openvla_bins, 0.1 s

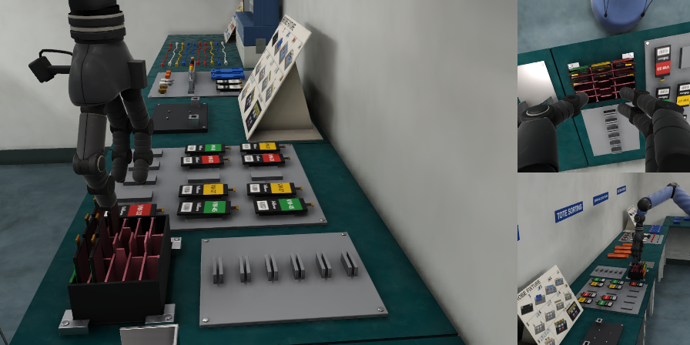R -179 9 647, 1 91 42, 14 -41 90, 51, tips 0 -38 176, 15 36 178, -15 36 178. Camera 416, 0 -92 -39

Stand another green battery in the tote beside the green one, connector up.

121 126 136 135 128 129 84 128 130 127 128 127 128 128 128 128
